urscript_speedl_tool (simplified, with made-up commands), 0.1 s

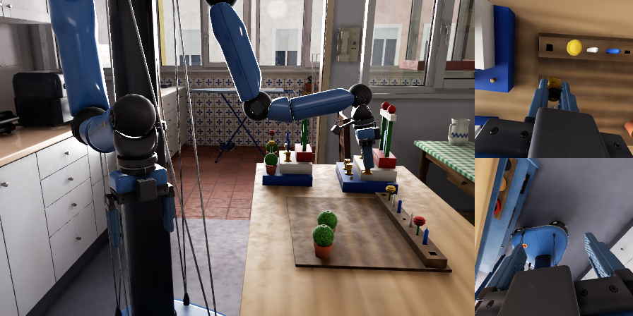R -182 330 654, 0 100 0, -83 0 -56, 94. L 426 351 1173, 20 98 -5, -20 -1 -98, 20. Base. Camera 495, 0 27 96, 100 0 0

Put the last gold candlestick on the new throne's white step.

right: speedl(in_tool([0.000, 0.000, 0.000, 0.00, 0.00, 0.00]), a=5)
right: rq_move(0)
left: speedl(in_tool([0.037, -0.236, -0.013, 0.11, 0.04, -0.11]), a=5)
left: rq_move(255)
set_base([0.000, 0.000, 0.00])
